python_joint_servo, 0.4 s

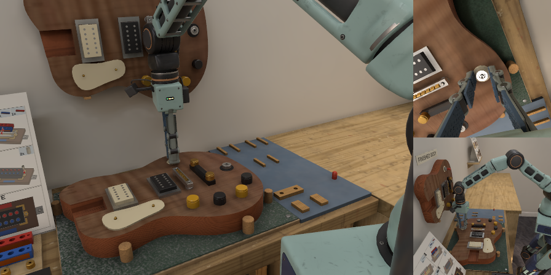R joints -31 48 -5 75 4 57 -72, 565 281 80, 0 0 -100, 99 13 0, 27. Torso joints 391. Base. Camera -209 281 412, 93 -11 -36, -13 -99 -5
arm.servo_j([-0.533, 0.841, -0.081, 1.304, 0.068, 0.997, -1.264])
arm.gripper.move(0.027)
torso.move(0.391)
base.move(0.000, 0.000, 0.000)

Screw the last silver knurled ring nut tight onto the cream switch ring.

arm.servo_j([-0.408, 0.848, 0.124, 1.293, -0.108, 1.010, -1.974])
